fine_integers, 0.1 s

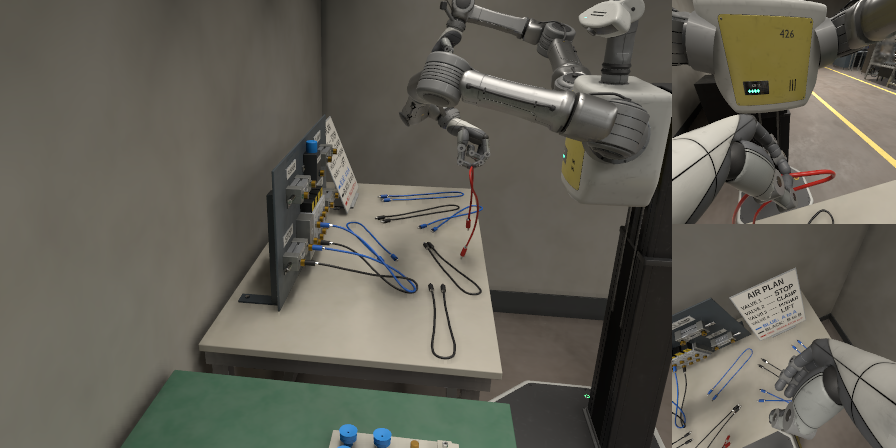R 464 -497 505, -13 74 -66, 60 -47 -64, 24, tips 15 30 134, 25 71 135, 6 70 135, -11 71 131. L 371 -24 306, -3 56 -83, 100 6 0, 0, tips 18 -40 123, 21 -55 123, 7 -49 67, -11 -46 60. Base. Camera 471 1555 759, 16 -91 -37, -99 -17 0
46395,-49720,50514,-21578,-8005,-1899,2375,1523,3050,13443,2474,7052,13512,638,7038,13507,-1121,7114,13138,37108,-2376,30582,-18235,-19278,-5615,0,1782,-4006,12337,2101,-5450,12335,720,-4898,6736,-1087,-4633,6029,0,0,0

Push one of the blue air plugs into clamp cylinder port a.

46396,-49739,50502,-21583,-8004,-1897,2382,1537,2991,13365,2479,7069,13516,638,7095,13524,-1123,7109,13141,37072,562,28704,-18220,-19284,-5586,0,1982,-5902,11483,2321,-3844,11385,717,-4907,6740,-1083,-4557,6083,-1,0,-1
